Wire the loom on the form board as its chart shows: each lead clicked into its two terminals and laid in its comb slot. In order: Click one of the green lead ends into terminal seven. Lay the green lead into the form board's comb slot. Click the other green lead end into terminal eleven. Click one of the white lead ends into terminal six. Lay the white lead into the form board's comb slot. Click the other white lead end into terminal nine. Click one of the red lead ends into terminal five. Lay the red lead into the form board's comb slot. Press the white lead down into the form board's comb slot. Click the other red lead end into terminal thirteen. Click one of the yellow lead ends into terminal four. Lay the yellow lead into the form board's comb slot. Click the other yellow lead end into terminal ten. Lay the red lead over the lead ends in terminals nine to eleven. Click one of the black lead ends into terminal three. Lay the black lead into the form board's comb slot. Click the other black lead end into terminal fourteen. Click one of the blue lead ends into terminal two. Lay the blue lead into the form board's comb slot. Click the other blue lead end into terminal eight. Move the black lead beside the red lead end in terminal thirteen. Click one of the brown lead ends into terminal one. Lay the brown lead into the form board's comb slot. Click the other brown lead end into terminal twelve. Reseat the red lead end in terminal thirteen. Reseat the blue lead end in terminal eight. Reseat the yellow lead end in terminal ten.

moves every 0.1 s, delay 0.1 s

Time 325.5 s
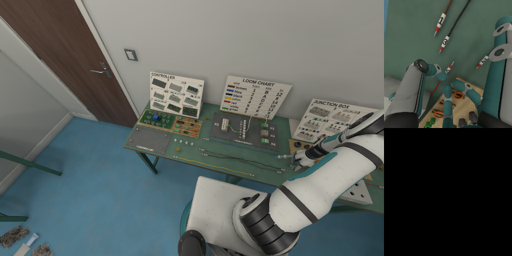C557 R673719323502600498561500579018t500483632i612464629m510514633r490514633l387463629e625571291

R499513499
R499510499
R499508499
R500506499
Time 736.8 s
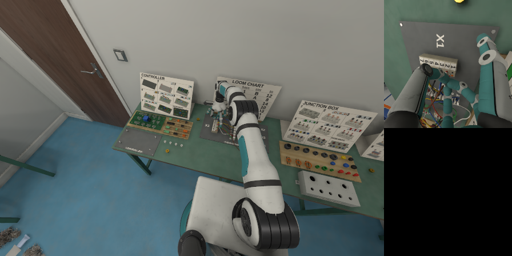C557 R556708409500596472590512542001t500492633i589471645m504504630r493509634l411471645e559604334

hold
R500499499
hold
hold
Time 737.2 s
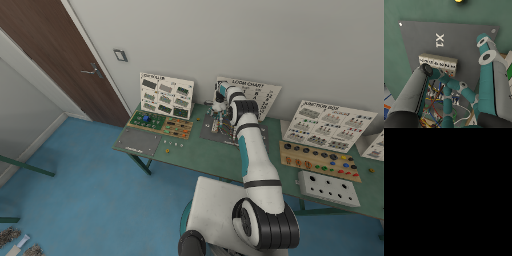C557 R556708409500596472590512542001t500492633i589471645m504504630r493509634l411471645e559604334

hold
hold
hold
hold
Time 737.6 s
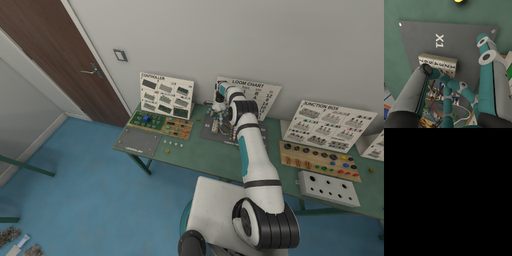C557 R556708409500596472590512542001t500492633i589471645m504504630r493509634l411471645e559604334

R502500498
R503502498
R503504499
R503504499
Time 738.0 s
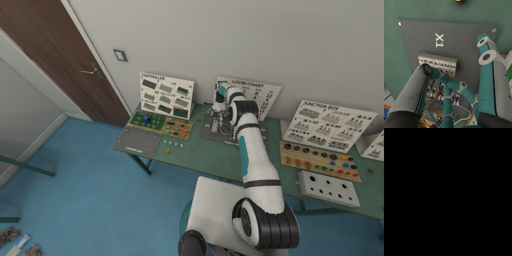C557 R556710409500596472590512542001t500492633i589471645m504504630r493509634l411471645e559605334

R502503499
hold
hold
hold
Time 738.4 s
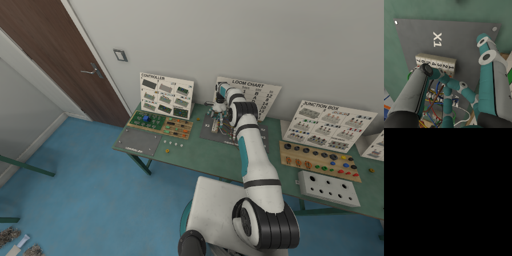C557 R557711409500596472590512542001t500492633i589471645m504504630r493509634l411471645e560606335

hold
hold
R501498498
hold
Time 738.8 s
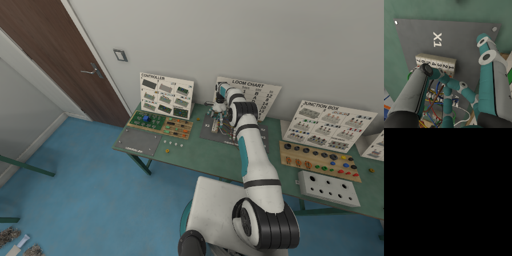C557 R557711409500596472590512542001t500492633i589471645m504504630r493509634l411471645e560606335

hold
hold
R501500498
hold
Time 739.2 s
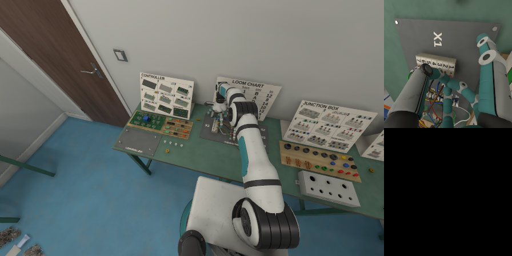C557 R557710409500596472590512542001t500492633i589471645m504504630r493509634l411471645e560606335

R502501498
R503502498
R502503498
R501502499
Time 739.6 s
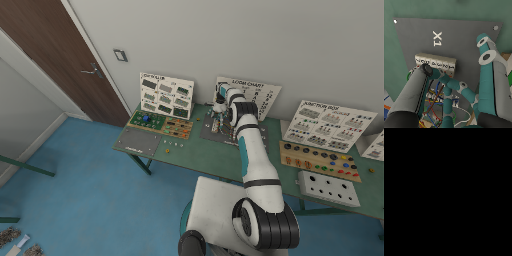C557 R558712409500596472590512542001t500492633i589471645m504504630r493509634l411471645e560606335

R500501500
R500501501
hold
hold
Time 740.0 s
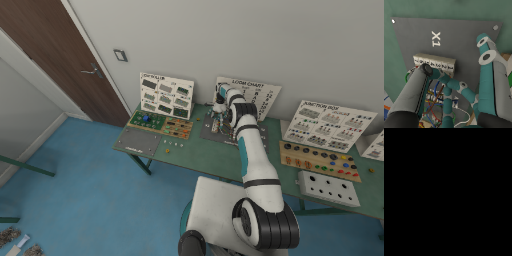C557 R557712410500596472590512542001t500492633i589471645m504504630r493509634l411471645e560608335

R501500499
hold
hold
Rt500511490i500500499m495494494r508489490
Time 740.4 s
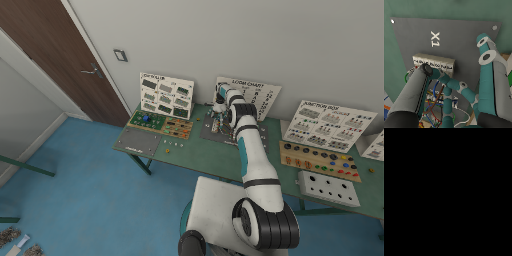C557 R557712410500596472590512542001t500492633i589471645m504504630r493509634l411471645e560609335

R500500498t500513488m493492492r510487488
R500502498
R500504499t500514487r510487487
R500505499
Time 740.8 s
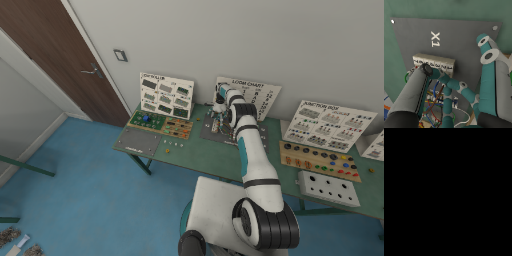C557 R557713410500596472590512542001t500492633i589471645m504504630r493509634l411471645e560609335

R501506498
R501506498
R501506498
R500504498
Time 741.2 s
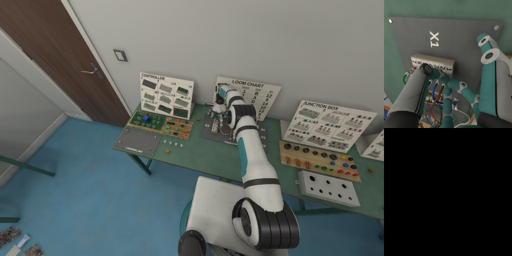C557 R557714410500596472590512542001t500492633i589471645m504504630r493509634l411471645e560611335

hold
hold
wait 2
R501503498
hold
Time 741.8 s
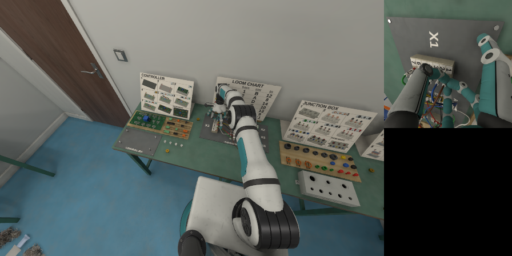C557 R557714410501596472590512542001t500492633i589471645m504504630r493509634l411471645e560611335

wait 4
R500502498
R500500498
R500498498
R500496499
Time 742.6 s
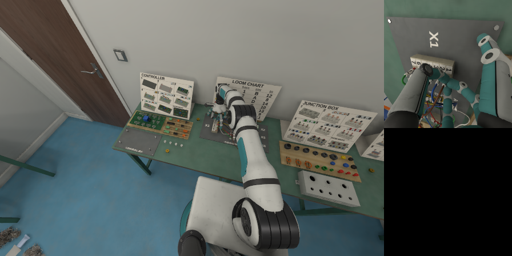C557 R557714410500596472590512542001t500492633i589471645m504504630r493509634l411471645e560610335

hold
hold
Rt500512488i502500499m494493492r509488488l498499499
Rt500504493i509497495m499500497r505495493l489496494
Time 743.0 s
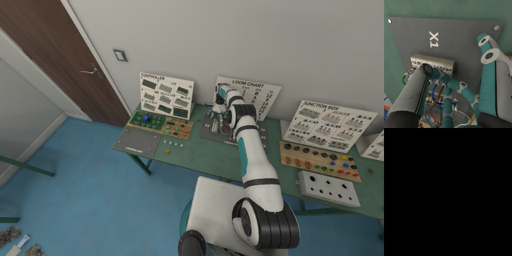C557 R557714409500596472590512542001t500492633i589471645m504504630r493509634l411471645e560610335

Rt500494498i518494490m504507501r499502497l485495492
Rt500491500i516495490m506510503r497505499l481494487
R501497498t500490502i512496491
Rt500495502l495498495
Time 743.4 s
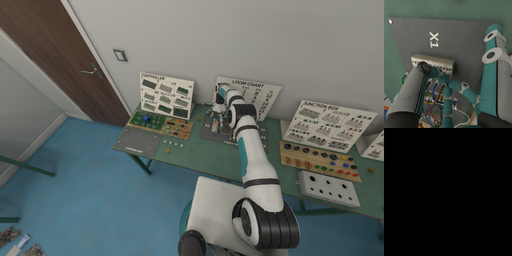C557 R557713410500596472590512542015t500484632i606465635m509512632r491512632l392465634e560609335

Rt500499500i504499496l496499496
Ri503499497
R501497498l493498494
R500493498
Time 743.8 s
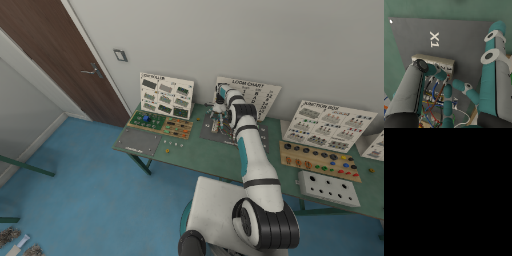C557 R557713410500596472590512542018t500483633i606465635m510514633r490514633l392465634e560609335

R500487499l496499496
R501483499l498499498
R501485498l498499498
hold
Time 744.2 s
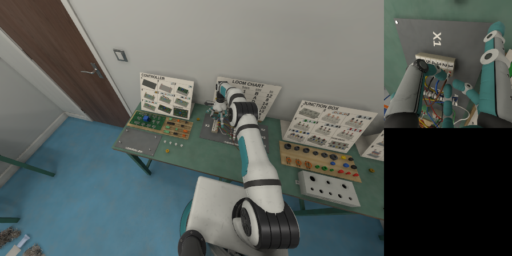C557 R557708410500596472590512542018t500483632i606466635m510514633r490514633l389464631e560604334

R500497499l499500499
hold
hold
R500494500
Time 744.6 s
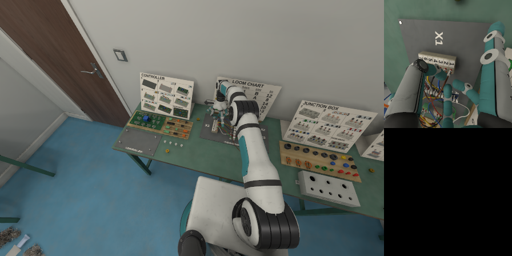C557 R557707410500596472590512542018t500483632i606466635m510514633r490514633l388464630e560604334

R499488502
R499485502502500500500
R499485501503501500500
R500480501508502500500
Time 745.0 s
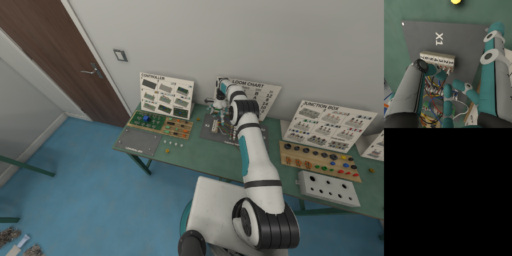C557 R557702411500597474590511542018t500483632i606466635m510514633r490514633l388464629e560600334

R500474500514504500500
R500468499517505500500
R499469498517504500500
R499480499511502499500
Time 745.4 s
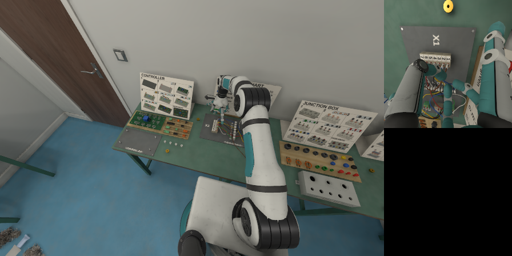C557 R556692412499600493592503538019t500483632i606466635m510514633r490514633l388464629e560576326

R500492499504501500500
hold
R502499499500500500500
R501499498
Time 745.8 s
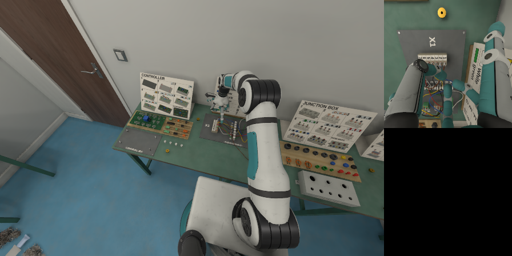C557 R556689413499600500593501537019t500483632i606466635m510514633r490514633l388464629e560573325

Rt500506505i505499496m497495501r504495501l497499497
Rt500507505i496501503l506502505
Rm496495501l511504509
Rt500502502i488504509m496496500r503495500l511504509
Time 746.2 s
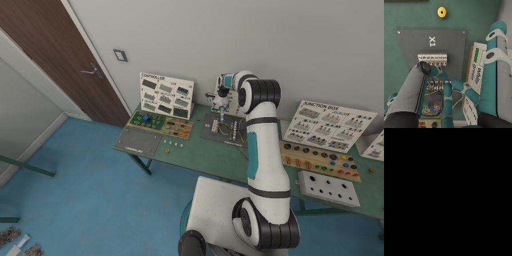C557 R556689412500600500593500537009t500488637i605466636m508510634r493510634l390464631e559573325

Rt500500502i488504508m497496500r503497500l512504508
Ri488504507m498498501r502498501l512504508
Rt500499501i496501503m499500502r501500502l513504507
Rt500499501i503499499m499501502r501501502l513504507
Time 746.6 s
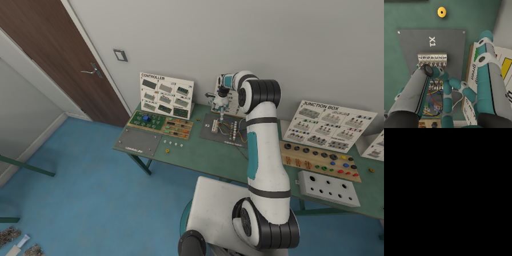C557 R556689412500600500593500537005t500489639i589471647m507507637r493507636l406470643e559573325

Rm499501503r500501503l513504506
Rt500500501i501500499m500501503r500502503l512504504
Ri495502502m500502503r500502503
Ri493502503m501503503r499502503l506502501
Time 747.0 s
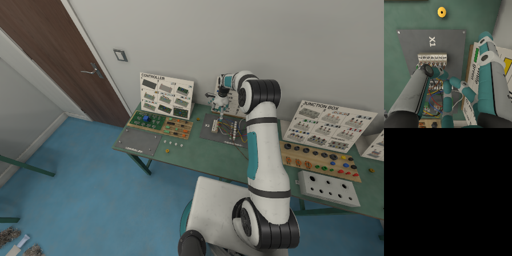C557 R556689412500600500593500537008t500488641i591471645m508509641r492510640l421475649e559573325

Rt500499501i493502503m501503503r499502503l506502501
R502499496500498500500t500499501i495502502m501501502
R508499483500487500500t500498502i496501501m501501502r499502502l504501501
R515500468500476500500t500498503i497501501m501501502r499502502l504501500
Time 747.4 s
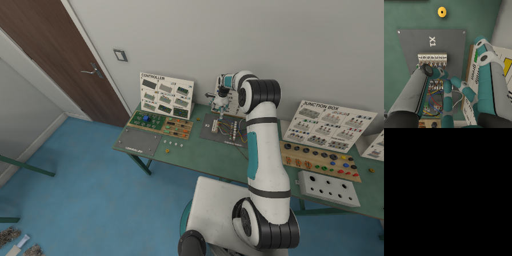C557 R556689411500600500592500540012t500487642i584473648m509512644r491512643l427476650e560571324

R518500461500471500500t500497503i497501501m501502502l503501500
R519500460500470500500t500496503i496501501m501502502r499502502l503501500
R518501461500470500500r499502502l503501500
R518501461500470500500t500498502m501501501l503501500
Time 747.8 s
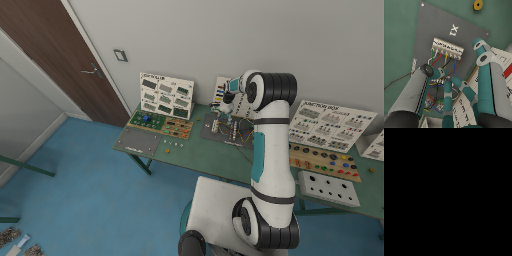C557 R565690394500600500562500578019t500483646i579474649m510514646r490514646l431478650e564559316

R518501460500470500500t500499501i497501500l503501500
R517500463500472500500l503501500
R511500476499482499500i497501500l503501500
Ri496501501l503501500
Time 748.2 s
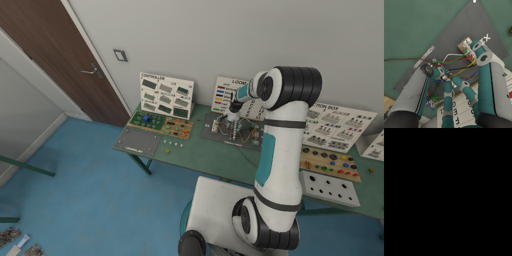C557 R571690380500600501530499595020t500482647i576475649m510514647r489515647l434479650e567552310

Ri496502501
R501499500500500500500l502501500
Ri498501500l502501499
Ri498501500
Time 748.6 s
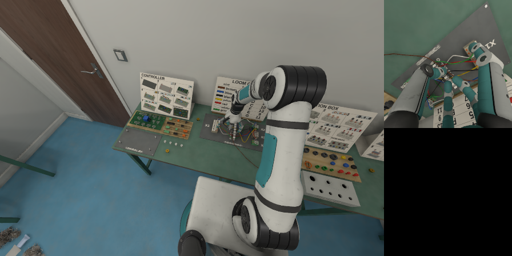C557 R571690380501600500528500596020t500482647i572477650m510514647r489515647l437480650e567553310

R501499498500503500500l502500499
R503500499502516500500i498501500l503501500
R505501499503531500500i498500500l503501500
R506501499504538500500i498500500l503501499
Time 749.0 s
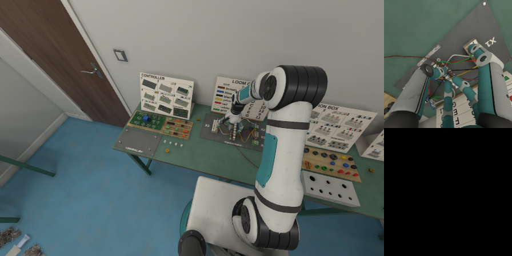C557 R572691380501600502543498590020t500482647i570478650m511514647r489515647l440481649e567552310

R506501498504539499500i498500500
R506501498503539498500i498501500l502501499
R505501499503538498500i498501500l503501499
R505501499503538497500i498501500l503501499
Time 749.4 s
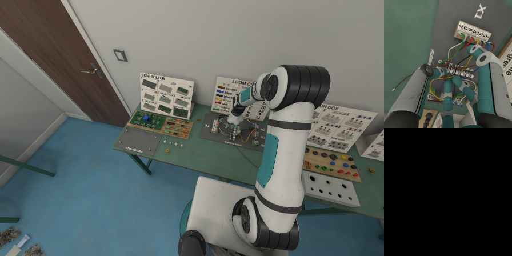C557 R575691380505600505589493546020t500482647i567478650m511514647r489515647l444482648e567552310

R506502499502538497500i498501500l503501499
R506502499502538497500l503501499
R505501499502538497500i498500500
R504502499501538496500
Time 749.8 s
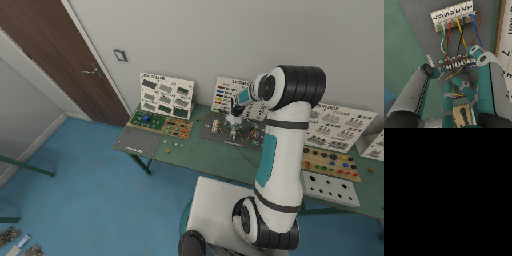C557 R577692380512599504599488498020t500482647i566479650m511514647r489515647l447483647e566553311

R504504499500536496500i498500499
R504511499500527497500
R504517499500516499500i498501499
R503513499i497501500
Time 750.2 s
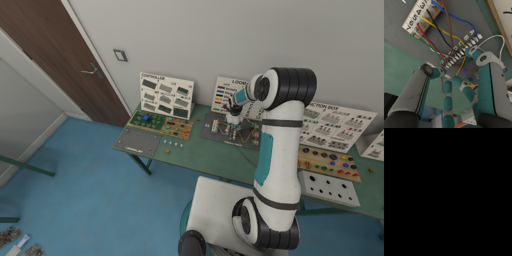C557 R578696380517599497588484454020t500482647i563479649m511514647r489515647l447483646e565558315

Ri497501500
R501499499501500500500i497501500
R500499498
Ri498501499
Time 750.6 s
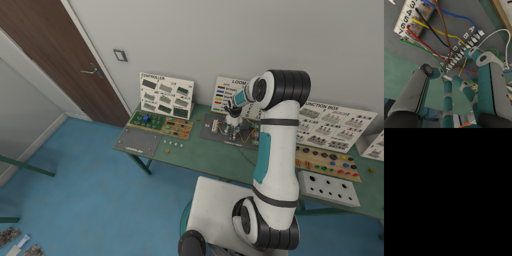C557 R579699380516599497586484452020t500482647i560480649m511514647r489515647l447483646e566559316

R501500499501499500500i498501499
R502506499506494504500i498501499
R503513498510489508500i498501499
R504515497511488509500i497501499
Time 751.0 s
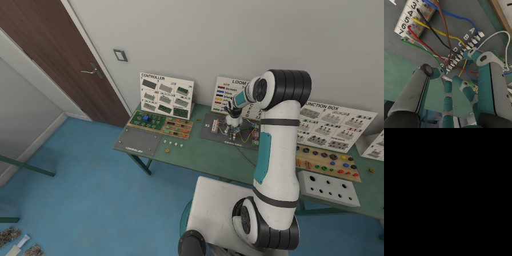C557 R579702380511599505590492458020t500482647i557482648m511514647r489515647l447483646e568558315

R503514498511489509500i497501499
R502512499508492507500i497501499
R503511498504496503500
R502510499
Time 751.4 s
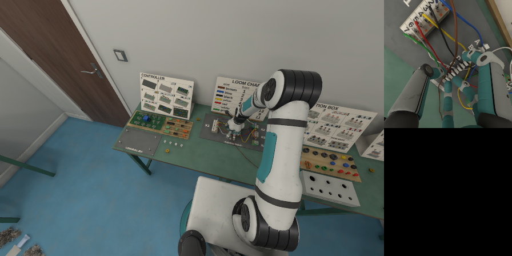C557 R579708380500599517595505469020t500482647i553483647m511514647r489515647l447483646e572559316

R500509499i499500500
R500509499
R501509499
R501507498
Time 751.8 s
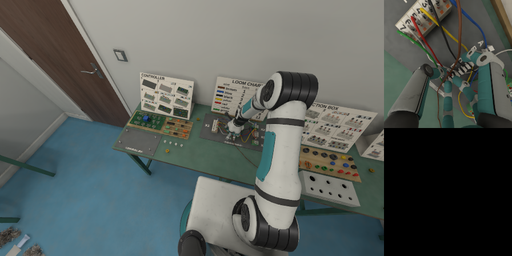C557 R580711380500599517595505469020t500482647i553483647m511514647r489515647l447483646e572562318

hold
hold
Rt500502500m499499500
Rt500505500m498497500
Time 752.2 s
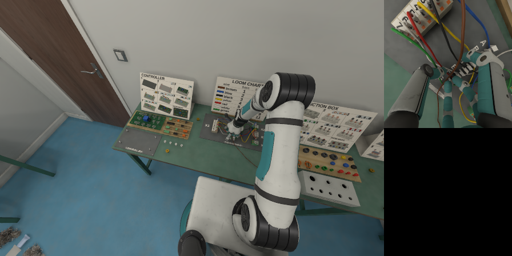C557 R580713380500599517595505469019t500483647i553483647m510514647r489515647l447483646e572563318

Rt500505500
Rt500505500m498497500
Rt500505500m498497500
Rt500505500m498497500
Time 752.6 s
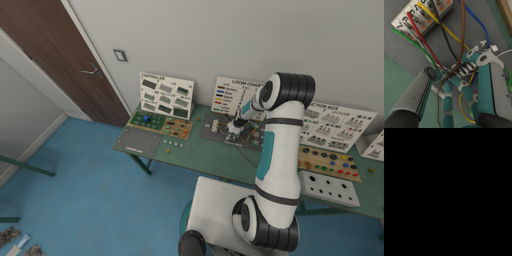C557 R580713380500599517595505469013t500489647i553483647m508511647r489515647l447483646e572563318

Rm498497500
Rm498497500
hold
Rm498498500
Rm498498499
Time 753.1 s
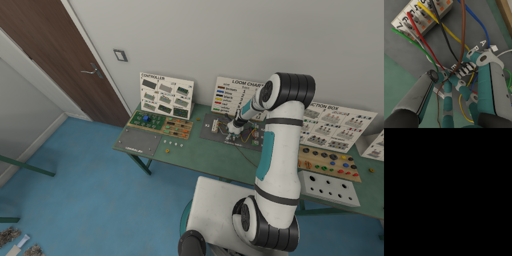C557 R580713380500599517595505469008t500491647i553483647m506508647r489515647l447483646e572563318

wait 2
R501495499
R501491499500499501500
R503488500499497501500
R504487501497494500500
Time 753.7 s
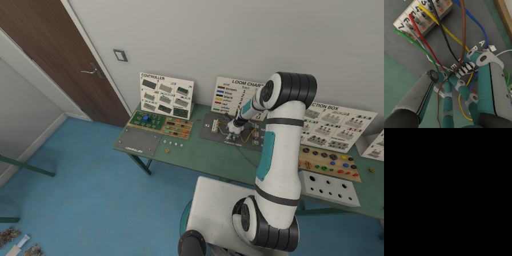C557 R580711380499599517595506470008t500491647i553483647m506508647r489515647l447483646e573561317

R505487503493486499500
R507489503489478498500
R510490505489474498500
R513491508493472498500
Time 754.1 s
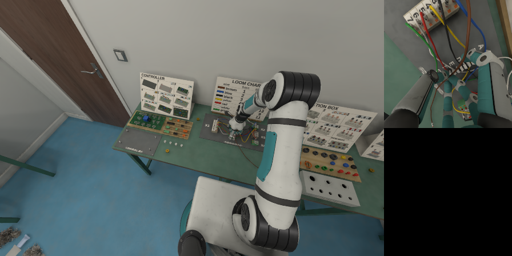C557 R583705382499600503600501499008t500491647i553483647m506508647r489515647l447483646e574562318

R517493510497471499500
R519496512499471499500
R518499514500471500500
R516502515500472500500
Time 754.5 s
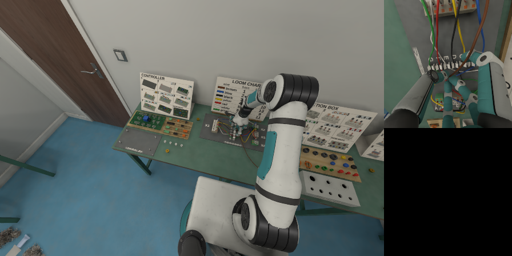C557 R589704386500600500593500536008t500491647i553483647m506508647r489515647l447483646e577566320

R514504515501476500500
R511507514501480500500
R509510514500482500500
R508511514500482499500
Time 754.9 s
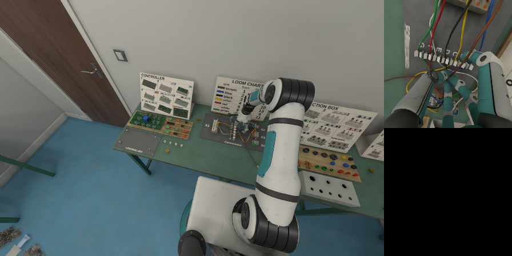C557 R594706393499600500575500566008t500491647i553483647m506508647r489515647l447483646e579573323

R507512514501483500500
R506511513501485500500
R504506507500490500500
hold
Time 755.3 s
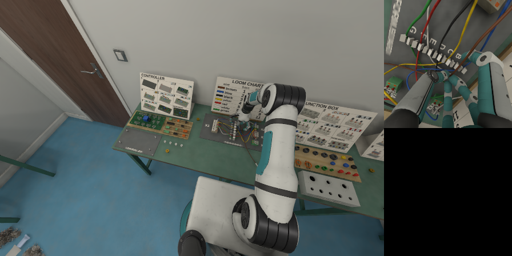C557 R597712399500600500558500582008t500491647i553483647m506508647r489515647l447483646e580580326

R501499499
hold
hold
hold
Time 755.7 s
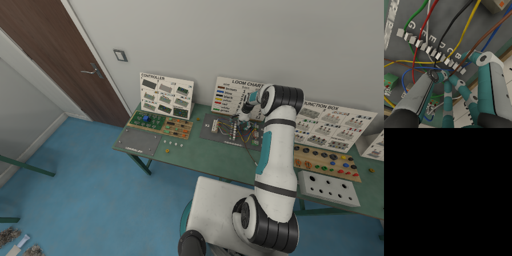C557 R597712399500600500557500582008t500491647i553483647m506508647r489515647l447483646e580580326

hold
R501499500
R502499506500504500500
R504499512500508500500
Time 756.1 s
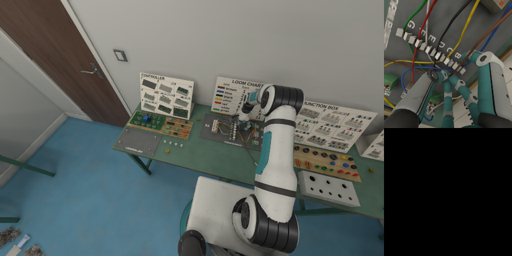C557 R597712401500600500559500581008t500491647i553483647m506508647r489515647l447483646e581581327

R503501508500507500500
R501504499500505500500
R500504492
R499505488501501500500
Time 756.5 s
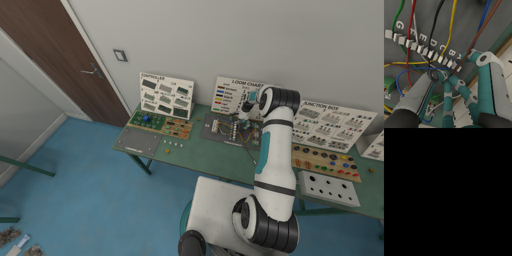C557 R598714401500600500565500576008t500491647i553483647m506508647r489515647l447483646e581583327

R500505491
R500505495
R500505497
R500505498
